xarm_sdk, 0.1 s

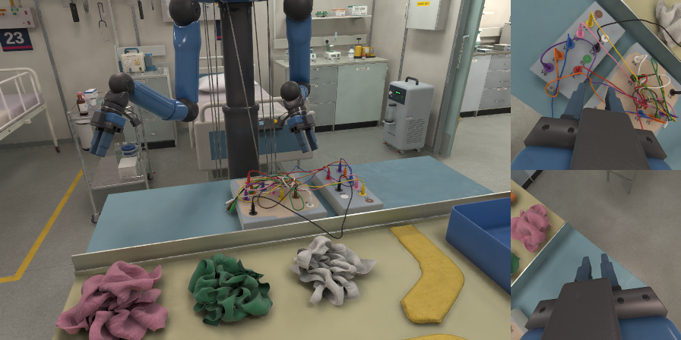R 432 -530 254, 45 -40 -80, -66 -75 0, 21. L 372 174 164, 51 18 -84, 49 -87 10, 40. Base. Camera 1483 -239 630, -89 17 -42, 20 98 -3
right.set_servo_cartesian([432.2, -529.9, 254.4, 179.8, -36.9, -41.6])
right.set_gripper_position(189)
left.set_servo_cartesian([372.4, 174.3, 164.5, 173.1, -31.9, 32.9])
left.set_gripper_position(361)
base.move(0.0, 0.0, 0.0)

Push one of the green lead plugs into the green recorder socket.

right.set_servo_cartesian([432.3, -530.4, 254.0, 179.8, -36.9, -41.6])
left.set_servo_cartesian([388.4, 141.4, 179.8, 172.3, -26.5, 40.3])
base.move(-0.1, -0.2, 0.0)
